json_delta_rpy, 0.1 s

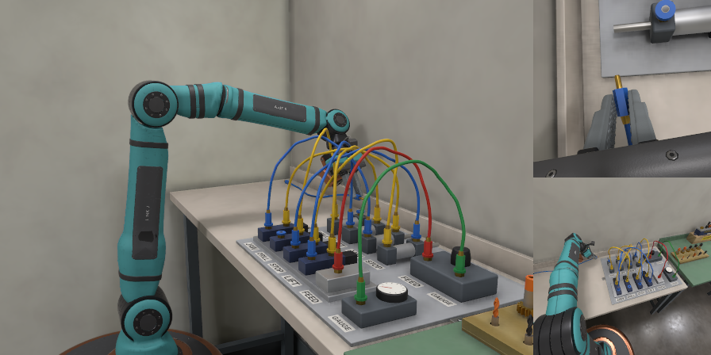R 685 133 80, 27 -41 -87, -85 -53 -1, 15. Camera 444 -1340 453, -2 98 -21, 100 1 -2

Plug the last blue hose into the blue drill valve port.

{"arm": {"position": {"x": -22.9, "y": -7.0, "z": 7.7}, "rotation": {"roll": 4.5, "pitch": -2.8, "yaw": -3.7}, "grip": 0.00}}
